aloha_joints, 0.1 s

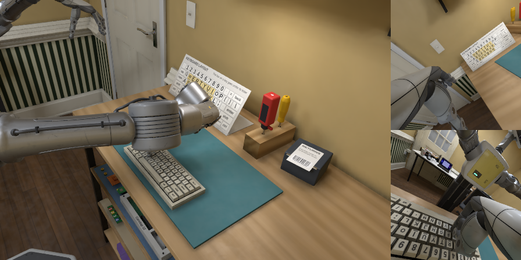R joints 84 47 -102 68 -39 99 44, 543 -175 50, -21 6 -98, -94 26 22, 0, tips 22 47 87, 19 50 134, 6 47 81, -11 44 72. L joints 55 74 -19 130 75 -100 59, 566 323 293, 0 0 -100, -100 0 0, 104, tips 9 10 133, 25 -112 135, 7 -113 135, -11 -113 131. Torso joints 713. Base. Camera 195 -836 675, 51 63 -58, 80 -60 5
[0.965, 1.294, -0.334, 2.262, 1.306, -1.746, 1.026, 1.00, 0.009, 0.010, 0.133, 0.025, -0.112, 0.135, 0.007, -0.113, 0.135, -0.011, -0.113, 0.131, 1.473, 0.812, -1.778, 1.195, -0.672, 1.726, 0.771, 0.00, 0.022, 0.047, 0.087, 0.019, 0.050, 0.134, 0.006, 0.047, 0.081, -0.011, 0.044, 0.072, 0.713, 0.000, 0.000, 0.000]

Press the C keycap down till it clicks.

[0.967, 1.297, -0.330, 2.265, 1.312, -1.749, 1.028, 1.00, 0.009, 0.010, 0.133, 0.025, -0.112, 0.135, 0.007, -0.113, 0.135, -0.011, -0.113, 0.131, 1.491, 0.845, -1.798, 1.218, -0.664, 1.727, 0.756, 0.00, 0.023, 0.048, 0.087, 0.018, 0.053, 0.135, 0.006, 0.047, 0.081, -0.011, 0.043, 0.072, 0.713, 0.000, 0.000, 0.000]
